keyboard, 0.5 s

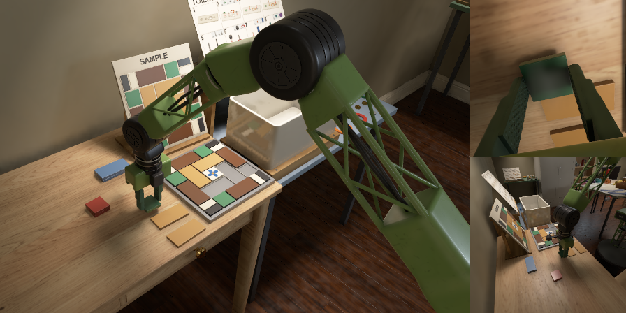R -147 862 882, 0 100 0, 72 0 69, 45. Base. Camera 890, 6 61 79, 100 -10 0

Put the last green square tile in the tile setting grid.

> d87 r22 w60 x10
